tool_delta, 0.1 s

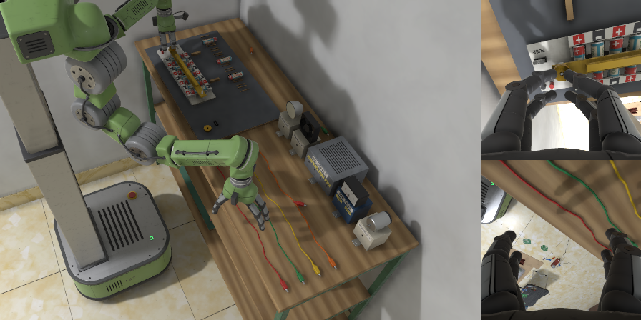R 70 1114 680, 6 99 -10, 92 -9 -38, 126, tips 18 -74 147, 18 74 147, -18 74 147, -18 -74 147. L -221 1134 1472, 2 100 1, 29 1 -96, 8, tips 18 11 146, 18 -13 147, -18 -14 147, -18 14 146. Base. Camera 1206, 5 78 62, 100 -6 0

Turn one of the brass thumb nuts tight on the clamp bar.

R502500500500500500500 L498502493500497501535t500529502i500491497m500487500r500514500 B500500500
